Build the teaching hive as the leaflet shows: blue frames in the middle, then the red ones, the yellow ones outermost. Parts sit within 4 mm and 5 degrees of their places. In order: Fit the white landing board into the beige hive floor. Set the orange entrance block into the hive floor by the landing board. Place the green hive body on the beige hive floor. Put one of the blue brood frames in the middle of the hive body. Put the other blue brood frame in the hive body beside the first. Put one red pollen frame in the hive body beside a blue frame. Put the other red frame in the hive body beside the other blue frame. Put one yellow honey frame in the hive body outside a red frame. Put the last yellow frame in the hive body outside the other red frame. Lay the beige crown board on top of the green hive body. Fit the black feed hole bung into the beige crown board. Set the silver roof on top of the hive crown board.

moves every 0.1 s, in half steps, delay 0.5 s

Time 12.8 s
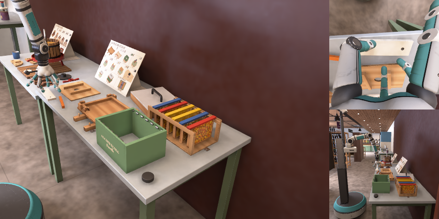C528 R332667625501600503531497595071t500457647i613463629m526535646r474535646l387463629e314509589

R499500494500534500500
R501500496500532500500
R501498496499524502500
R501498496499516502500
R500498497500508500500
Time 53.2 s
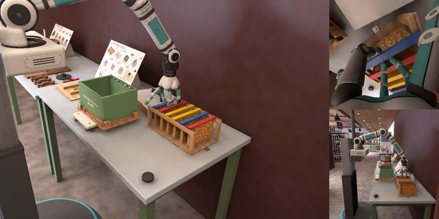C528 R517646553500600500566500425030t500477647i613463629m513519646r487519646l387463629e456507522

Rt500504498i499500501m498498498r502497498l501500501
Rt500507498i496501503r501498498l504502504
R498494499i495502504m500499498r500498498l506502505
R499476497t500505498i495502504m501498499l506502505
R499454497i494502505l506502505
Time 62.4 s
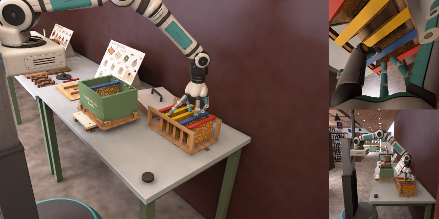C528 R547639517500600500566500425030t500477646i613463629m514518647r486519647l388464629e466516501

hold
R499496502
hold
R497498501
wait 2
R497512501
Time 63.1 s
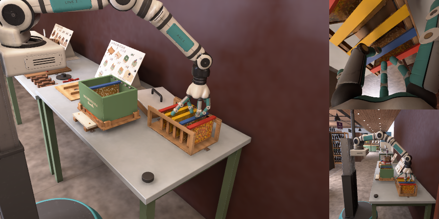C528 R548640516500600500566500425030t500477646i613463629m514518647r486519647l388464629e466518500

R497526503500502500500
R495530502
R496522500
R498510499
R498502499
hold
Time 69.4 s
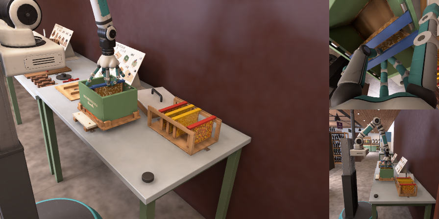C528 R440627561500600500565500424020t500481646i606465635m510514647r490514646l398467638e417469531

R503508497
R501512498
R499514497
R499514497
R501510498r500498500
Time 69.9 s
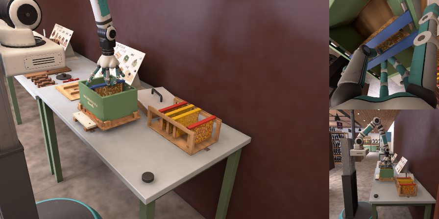C528 R440627561500600500565500424020t500481646i606465635m510514647r490514646l398467638e417469531

Rt500501500m500499500r500499500
Rt500499500m500501500r500501500
Rm501501500
Rt500499500r499501500
Rm501501500r499501500
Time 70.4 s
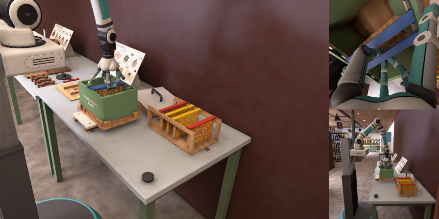C528 R441631561500600500565500424020t500481646i606465635m510514647r490514646l398467638e419472533

hold
R501496498t500499500
R502484496503500499500t500497500m502502500r498502500l502500501
R510468493503500497500t500498500
R529460489508502493500i502499498m502503500r498502500l497499498
R550462483514504489500i504499496r499502500l492498494
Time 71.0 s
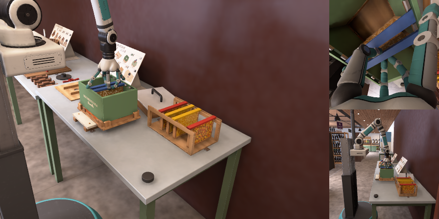C528 R441631561500600500565500424023t500479647i606465635m511515647r489515647l397467637e420473533

R568462476517506482500l491497493
R581462473520506476500r499501500l492498494
R582464474521506474500l495498496
R581468473519506473500l497499497
R587472474517506473500
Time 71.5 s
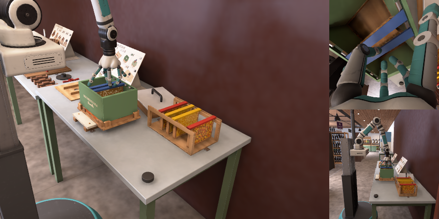C528 R444626560503600503565501424028t500477647i606465635m513517647r488517647l398467638e418468528

R594478473512504475500
R599488473506504478500l497499497
R598500475500504487500l496499496
R596514478494502499500l496499496
R594528482487500509500l496499496
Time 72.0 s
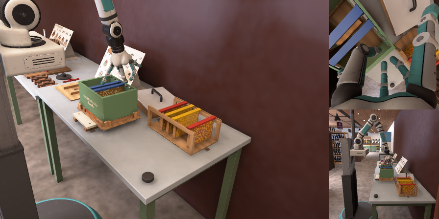C528 R465616555524595520561502421030t500477647i606466635m514519647r486519647l388464630e420463516

R592540483483498517500
R586548485484498521500
R581554487483496523500
R576558489481494527500
R569556490485494528500
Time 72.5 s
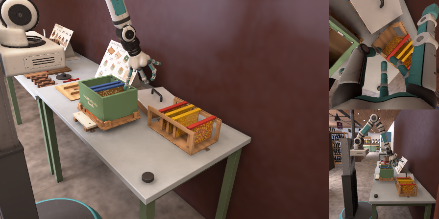C528 R492615549537590522558496419030t500477647i606466635m514519647r486519647l390464632e430467512

R558552494488494525500
R538542493492494518500
R522530495492496512500
R510514498
R500502500500500500500
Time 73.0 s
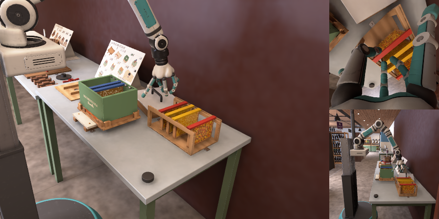C528 R515629545516598507562496422030t500477647i606466635m514519647r486519647l389464631e448487515

hold
hold
hold
hold
R499498502
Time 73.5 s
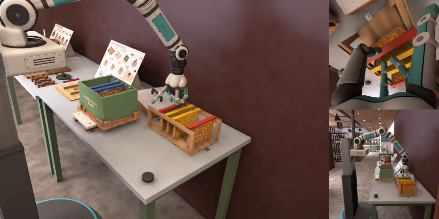C528 R525640544500600499566500425030t500477647i606466635m514519647r486519647l389464631e458505516

hold
hold
hold
R496514500
R496528500
R497530501
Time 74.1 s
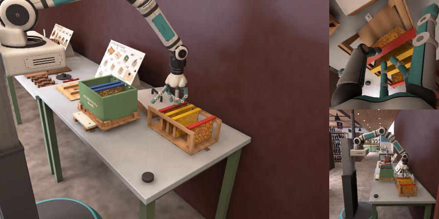C528 R525640544500600500566500425030t500477647i606466635m514519647r486519647l389464631e458505516

R500522500
R499512497
hold
R498498499
Rt500502500i507498494m499498500r501499500l498499498
R498498499t500505500m497496500r503496500
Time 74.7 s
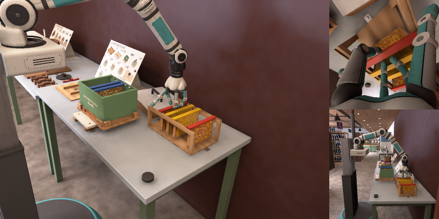C528 R524645545500600500566500424030t500477647i606466635m514519647r486519647l389464631e459508517

Rt500505500
Rt500505500m496496500r503496500
Rt500505500m496495500r503495500
Rt500502499m499498499r501498499l499500499
R498494499t500504498i498500502m499497498r502497498l501500501
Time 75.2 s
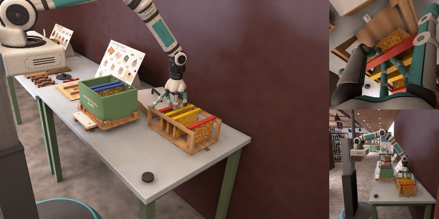C528 R524646545500600500566500425029t500478647i608465634m513518647r487518647l389464631e459510517

R498480499t500504497i496501503l503501502
R498458499i495501504l503501503
R498434499i496501503r501498499l503501503
R499418497t500503498i494502505l505502504
R499412497i494502505m500497498r500497498l503501502
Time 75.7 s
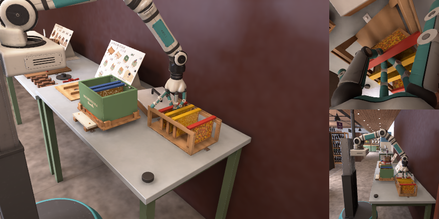C528 R524646544500600500566500425021t500482648i613464629m510515648r489515648l388464630e459510517

R498416499
R490426502l503501502
R480436504
R457446511
R434452518
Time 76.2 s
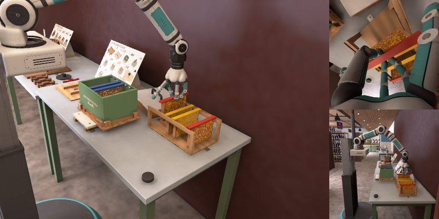C528 R524631544500600500566500425020t500482647i606466635m510515647r490515647l394466635e456500515

R418452524
R411452525m501498500r500498500l501500501
R409454526
R409456526
R409460526
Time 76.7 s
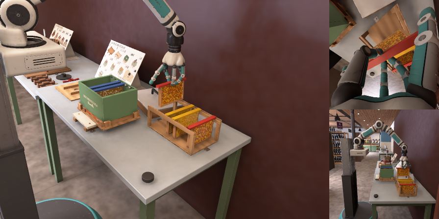C528 R518613547500600500566500425020t500482647i602467638m510514646r490515646l397467637e448486514

R406464527
R403470528
R403476528
R403482528
R401486527
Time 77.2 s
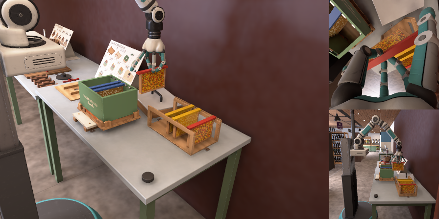C528 R493601554501600500566499424021t500482647i602467638m511515647r489515647l398467638e432469515

R401494527
R401502527t500504498r499497499l499500499
R403510528
R405514529
R409518526l501500500
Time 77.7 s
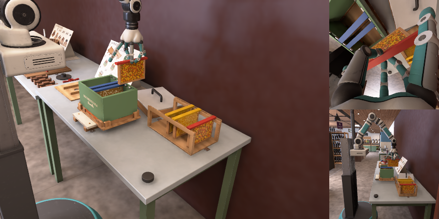C528 R466595563501600500566499424021t500482647i602467638m511515647r489515647l398467638e415460514

R417522521
R439528513
R464538507
R486556502
R496572498
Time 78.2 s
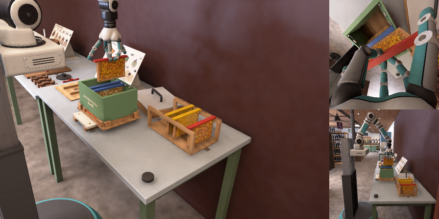C528 R440597572501600499566499425021t500482646i602467638m511515647r489515647l398467638e404456517

R501578498
R499576497
R500562496
R500542496
R500520496
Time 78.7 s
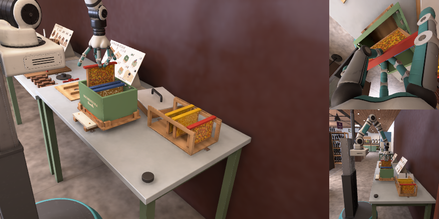C528 R428609575500600499566499425021t500482646i602467638m511515647r489515647l399467638e402460525

hold
hold
hold
hold
hold
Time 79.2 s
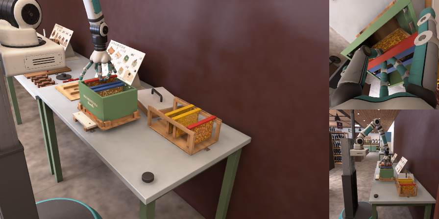C528 R428627575500600499566500424021t500482646i602467638m511515647r489515647l399467638e409470537

hold
hold
R500498496r501497499
hold
hold
hold
